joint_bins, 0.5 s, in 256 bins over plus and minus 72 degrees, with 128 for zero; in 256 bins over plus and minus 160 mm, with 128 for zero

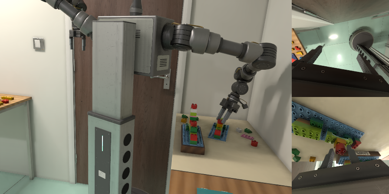R joints 75 63 -106 97 -68 14 -14, 360 -415 86, -31 29 -91, -69 -72 0, 41. L joints 44 140 -39 139 -73 33 110, 140 545 426, 0 0 -100, 0 -100 0, 110. Torso joints 799. Base. Camera -896 -687 496, 82 52 -24, 55 -84 6

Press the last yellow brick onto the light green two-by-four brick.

135 118 129 155 129 108 137 109 128 128 128 128 128 128 128 255 127 128 128 128
